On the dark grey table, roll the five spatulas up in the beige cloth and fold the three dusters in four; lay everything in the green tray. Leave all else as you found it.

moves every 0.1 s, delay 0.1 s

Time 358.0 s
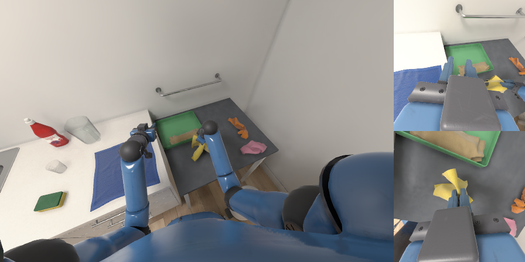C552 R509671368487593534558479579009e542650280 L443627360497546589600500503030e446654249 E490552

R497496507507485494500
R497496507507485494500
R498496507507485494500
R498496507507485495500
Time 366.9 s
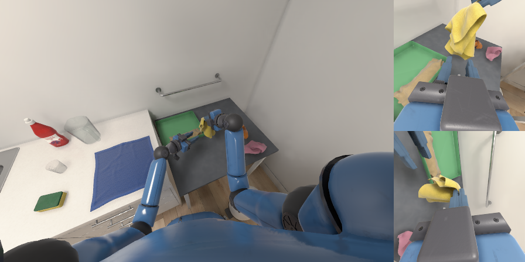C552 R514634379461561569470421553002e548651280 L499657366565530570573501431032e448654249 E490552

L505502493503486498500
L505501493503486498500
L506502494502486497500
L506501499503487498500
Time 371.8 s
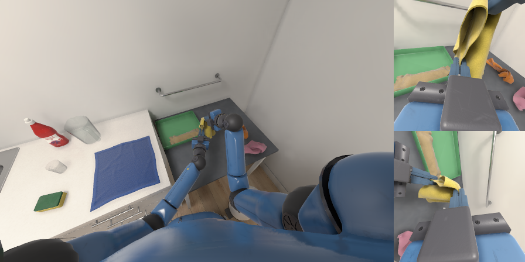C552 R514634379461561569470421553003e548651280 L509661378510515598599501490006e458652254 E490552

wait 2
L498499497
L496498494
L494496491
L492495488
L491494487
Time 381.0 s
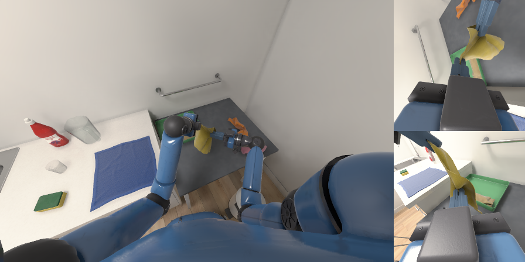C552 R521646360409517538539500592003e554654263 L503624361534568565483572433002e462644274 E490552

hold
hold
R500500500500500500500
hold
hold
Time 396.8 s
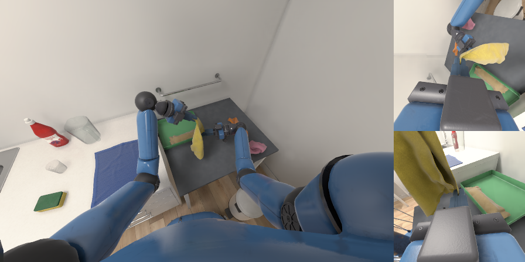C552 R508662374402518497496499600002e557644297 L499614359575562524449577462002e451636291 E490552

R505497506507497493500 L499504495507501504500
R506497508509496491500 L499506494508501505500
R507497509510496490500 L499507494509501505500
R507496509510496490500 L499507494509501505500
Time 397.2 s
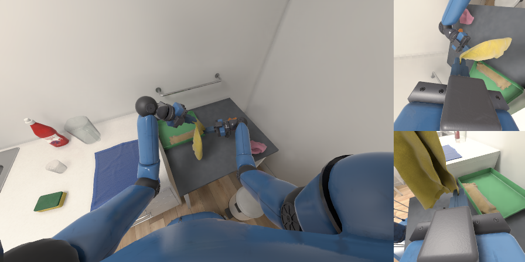C552 R511661377405530494491488599002e557642300 L499616357571564531443577471002e451638288 E490552

R506496508510496490500 L498506495510501506500
R506495508510496490500 L498507495510501506500
R506495508510496490500 L499507495509501505500
R506494508510495490500 L499508495509501505500
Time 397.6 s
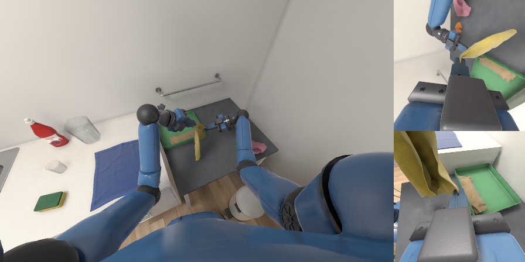C552 R514660381411545495482475595002e557640304 L498619355566564539436575483002e452642282 E490552

R506494507510495490500 L499508495510501506500
R506494507510496490500 L500508495510500505500
R505494508510496490500 L500508495509500505500
R505494507510496490500 L500508496509501505500
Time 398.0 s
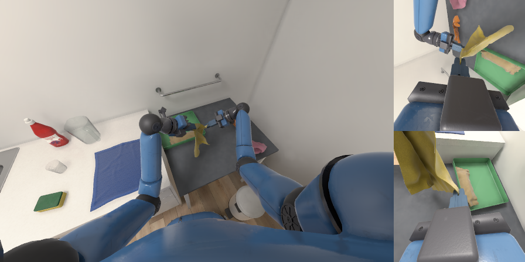C552 R516657384419559497471465589002e557637307 L498623353561563548430572494002e453646274 E490552

R505494507510496490500 L500508497509501506500
R505493507511496490500 L500508496510501506500
R505492507511495490500 L500509496510501505500
R505492506510495490500 L500509497509501505500
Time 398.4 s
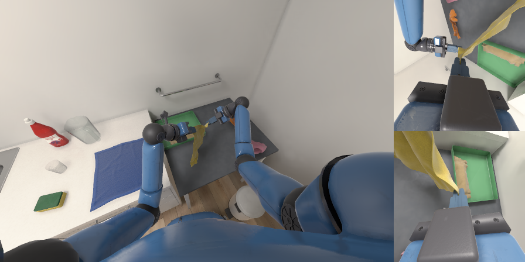C552 R518654387429571502459457581002e555636309 L498627351556561556424565505002e453649266 E490552

R504492506510496490500 L500509497509501505500
R504493506510496490500 L500509497510501505500
R504493506510496490500 L501509497510501506500
R504492506510496490500 L501509497510500506500
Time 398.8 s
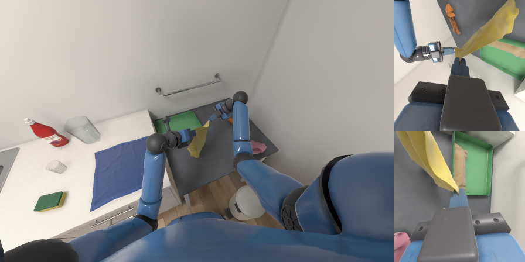C552 R521651390441580509447452570002e554635311 L498631350553556564420557516002e451652257 E490552

R504491505510496490500 L501509498509500505500
R503491505510495491500 L501510498509501505500
R503491505510495491500 L501510499510501505500
R503491505510496490500 L501510499510501505500
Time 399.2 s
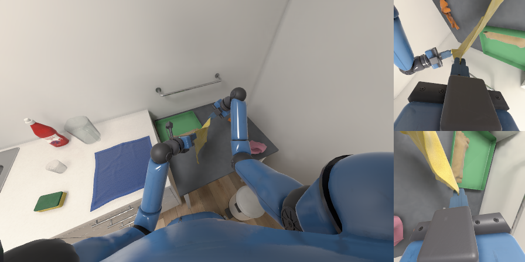C552 R522647393452586518436451559002e551635311 L498635350549551571415548524002e450654249 E490552

R503490504510496490500 L501510499509501506500
R502491503509496490500 L501510499509501505500
R501493502508497492500 L502508499508501504500
R501494502506498495500 L501505499505500503500
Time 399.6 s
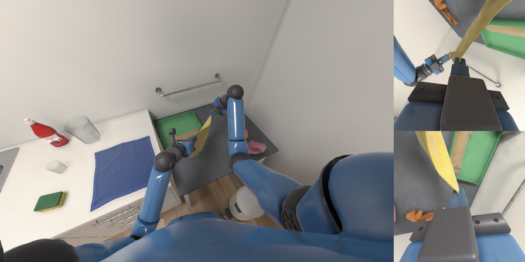C552 R523643395464589529425454548002e549635311 L499640349546544577412537531002e447654240 E490552

R501497501503499497500
L501501500501500501500
R500500500
hold
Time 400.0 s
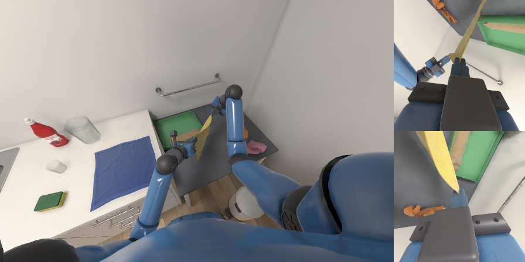C552 R523642395467589532423455545002e548635310 L499641349545542579412533532002e447655238 E490552

hold
hold
hold
hold
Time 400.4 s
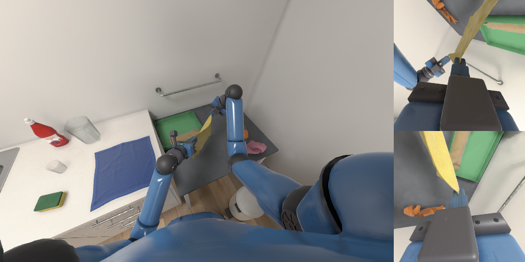C552 R523642395467589532423455545002e548635311 L499641349545542579412533532002e447655238 E490552

hold
hold
hold
hold
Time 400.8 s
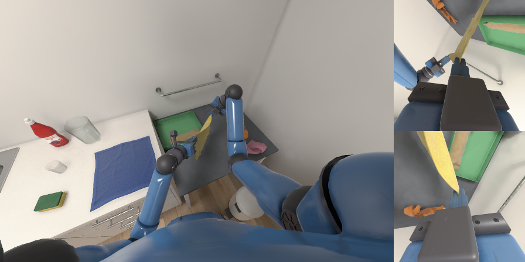C552 R523642395467589532423455545002e548635311 L499641349545542579412533532002e447655238 E490552

hold
hold
hold
hold
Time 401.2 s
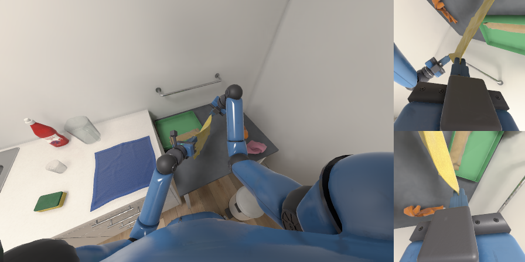C552 R523642395467589532423455545002e548635311 L499641349545542579412533532002e447655238 E490552

hold
hold
hold
hold
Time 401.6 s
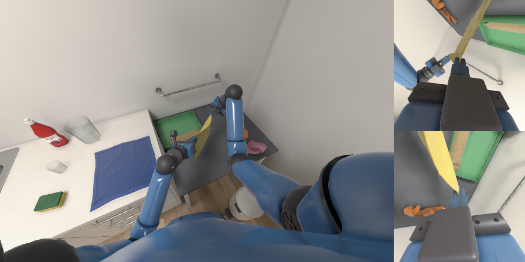C552 R523642395467589532423455545002e548635311 L499641349545542579412533532002e447655238 E490552

hold
hold
hold
hold
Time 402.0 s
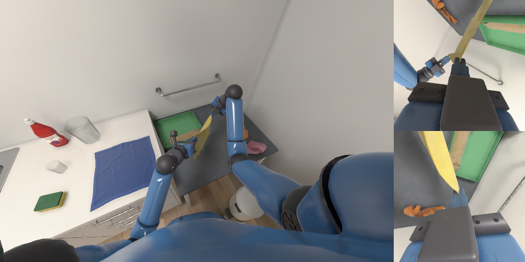C552 R523642395467589532423455545002e548635311 L499641349545542579412533532002e447655238 E490552

hold
hold
hold
hold
hold
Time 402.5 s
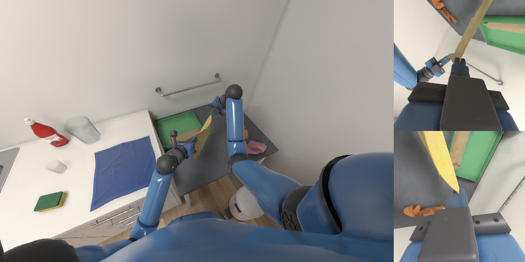C552 R523642395467589532423455545002e548635311 L499641349545542579412533532002e447655238 E490552

R502505500500499500500 L501504499
R503510500499499500500 L502509499500501501500
R505516500 L503515498
R507519499499499500500 L505519497500501502500
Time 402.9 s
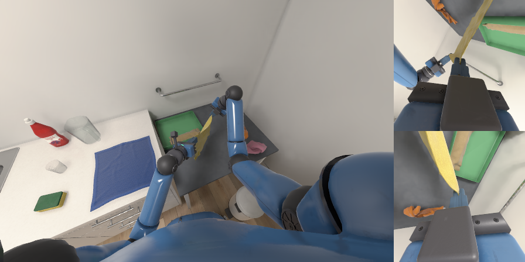C552 R524645395466589531423455545002e548636310 L500643349545543578412533533002e446655237 E490552

R510518496498499499500 L509518495500501503500
R513515493 L513514492500502503500
R516513491499499500500 L515512490500502502500
R517511490499499500500 L517512490500501502500
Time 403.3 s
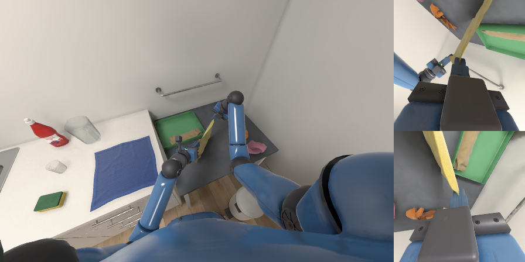C552 R528653393467590528422457545002e550638307 L504650347545544578411530535002e445655234 E490552

R517512490 L517512490499501502500
R516513491499500500500 L516513490499501502500
R516514491498499500500 L515514491499501502500
R515513491 L515513491499501502500
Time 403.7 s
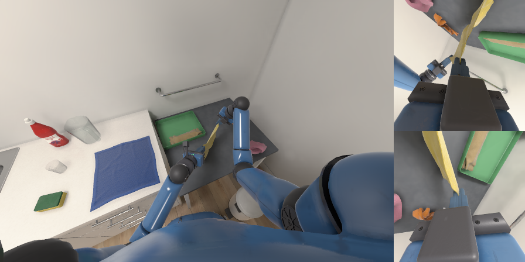C552 R536658389466590527422457545002e553641302 L511656343545546577411527536002e444655234 E490552

R515513491 L516513490499501502500
R516513491499500500500 L516513490500501502500
R516514491 L516513490500501502500
R516514491499499501500 L516513491499501502500
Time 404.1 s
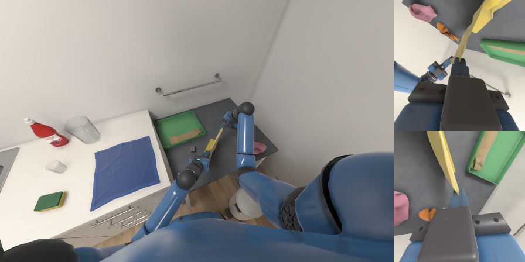C552 R543664385466591525421458545002e556643298 L518662339544548576410525537002e444654234 E490552

R516514491 L516513491498501502500
R515514491 L515514491498501502500
R515514491499500500500 L515515491498500502500
R515514491 L515514490498500501500
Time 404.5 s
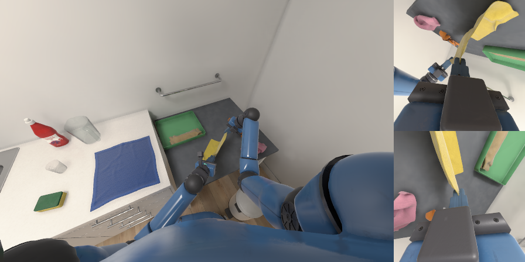C552 R549671381464590524421457545002e558646293 L525668335544551574410523537002e445655235 E490552

R515514491499499500500 L515513490498500501500
R515514491 L514513492498500501500
R515514491 L510508495498500501500
R515513492499500501500 L504503497
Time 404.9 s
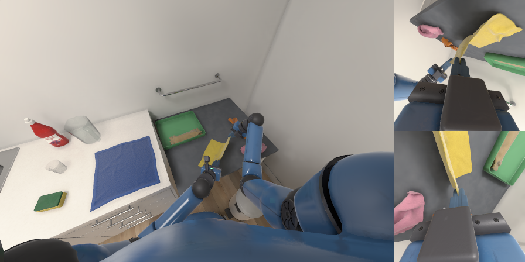C552 R556677377464591522421458545002e560647290 L531674331542554573409522536002e446655237 E490552

R509508495
hold
L499500500
R499499500
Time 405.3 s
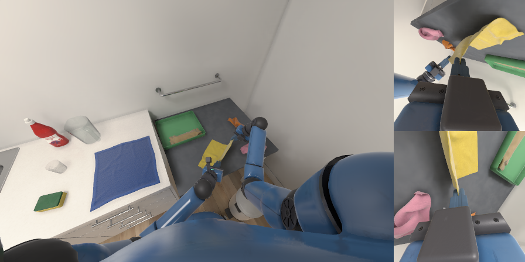C552 R560681375463590521422457546002e561648288 L532675330542555572409522536002e447655237 E490552

hold
hold
hold
R499501501499499498500 L499502500498498499500
R497502501498499496500 L498504501496495497500
